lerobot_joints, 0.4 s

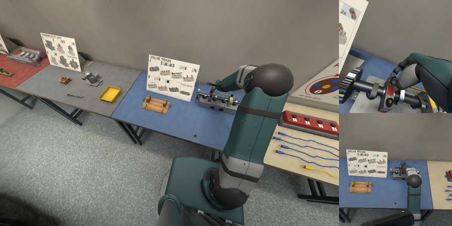R joints -1 37 102 -3 22, 698 36 140, 15 22 -96, 96 -28 8, 0, tips 18 38 123, 20 55 125, 7 45 63. Torso joints 702. Base. Camera 8 192 780, 52 14 -84, 26 -97 0
{"j1.pos": -0.7, "j2.pos": 37.4, "j3.pos": 102.0, "j4.pos": -3.4, "j5.pos": 21.8, "grip.pos": 0, "thumb_x.pos": 17.9, "thumb_y.pos": 37.9, "thumb_z.pos": 123.1, "index_x.pos": 19.5, "index_y.pos": 54.6, "index_z.pos": 124.9, "middle_x.pos": 6.8, "middle_y.pos": 45.2, "middle_z.pos": 62.6, "t1.pos": 702.1, "forward.pos": 0.0, "left.pos": 0.0, "turn_left.pos": 0.0}

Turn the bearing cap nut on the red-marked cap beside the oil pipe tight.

{"j1.pos": -0.6, "j2.pos": 37.4, "j3.pos": 102.1, "j4.pos": -3.4, "j5.pos": 21.7, "grip.pos": 0, "thumb_x.pos": 18.9, "thumb_y.pos": 54.9, "thumb_z.pos": 116.4, "index_x.pos": 19.9, "index_y.pos": 37.0, "index_z.pos": 116.8, "middle_x.pos": 6.8, "middle_y.pos": 45.2, "middle_z.pos": 62.5, "t1.pos": 702.1, "forward.pos": 0.0, "left.pos": 0.0, "turn_left.pos": 0.0}
